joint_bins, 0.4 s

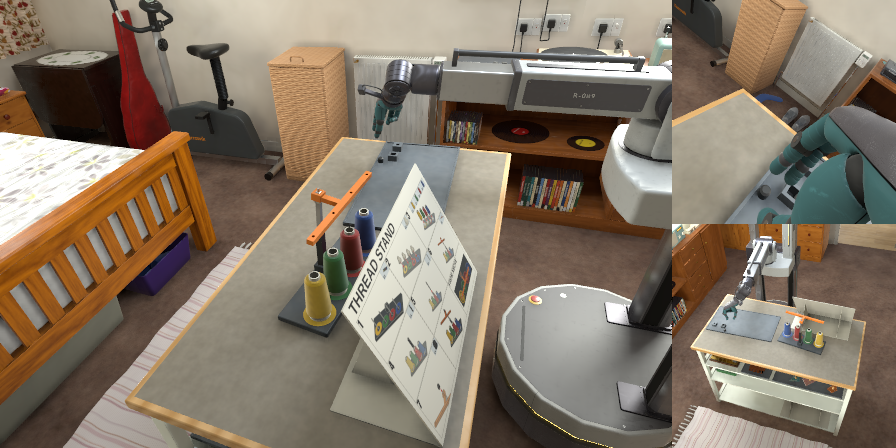R joints -7 93 143 -36 -78 91, 753 -13 150, 23 5 -97, 24 -97 1, 30, tips 15 25 122, 24 70 123, 6 70 122, -9 31 78, -18 32 70. Torso joints 622. Base. Camera 406 1158 703, 32 -74 -59, -93 -35 -8

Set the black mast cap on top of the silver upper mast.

150 116 112 139 161 95 81 128 128 128 128 128 128 128 128 128 128 128 128 128 128 128 128 128 128 128
